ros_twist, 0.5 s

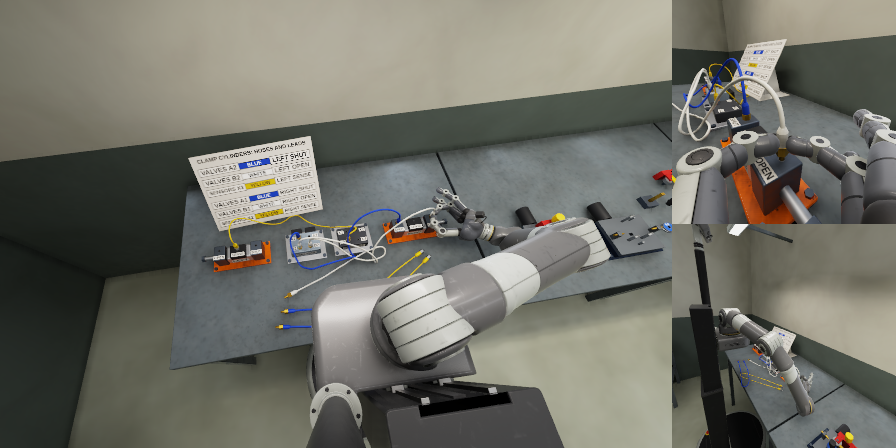R 467 -274 92, 54 84 -7, 84 -54 -1, 6, tips 0 -17 159, 30 93 177, 0 12 159, -30 93 177. Base. Head -7 62. Camera 4 149 981, 47 -6 -88, -13 -99 0

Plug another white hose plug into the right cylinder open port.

twist: {linear: {x: -0.001, y: -0.001, z: -0.022}, angular: {x: 0.00, y: 0.00, z: 0.00}}
gripper: {position: 0.000}
thumb: {thumb_x: 0.000, thumb_y: 0.010, thumb_z: -0.006}
index: {index_x: 0.000, index_y: 0.002, index_z: -0.002}
middle: {middle_x: 0.000, middle_y: -0.014, middle_z: -0.011}
ring: {ring_x: 0.000, ring_y: 0.000, ring_z: 0.000}
cmd_vel: {linear: {x: 0.000, y: 0.000}, angular: {z: 0.000}}
head: {pan: 0.00, tilt: 0.00}
